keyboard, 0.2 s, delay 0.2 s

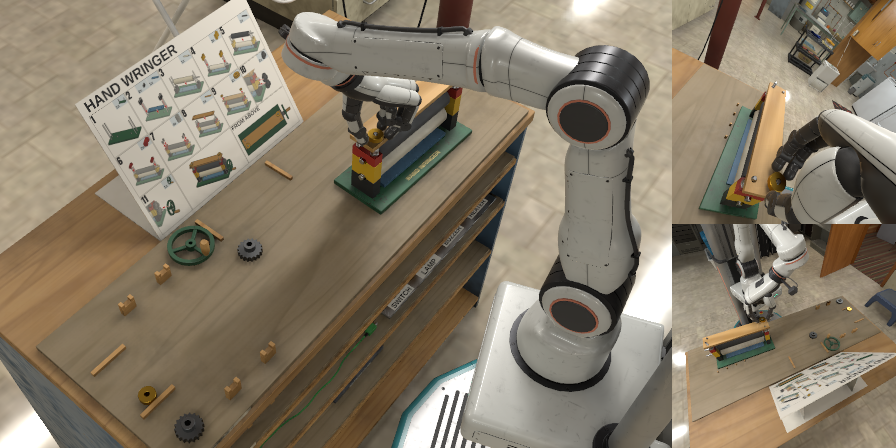R 79 975 997, 1 100 -1, 84 0 54, 28, tips 23 41 176, 35 91 178, 9 90 177, -14 61 79, -31 60 72. Camera 1172, 1 78 63, 100 -1 0

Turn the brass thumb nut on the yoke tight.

> q18 z3 index -1 1 0 middle -1 0 0 ring 0 -3 5 little 0 -2 5
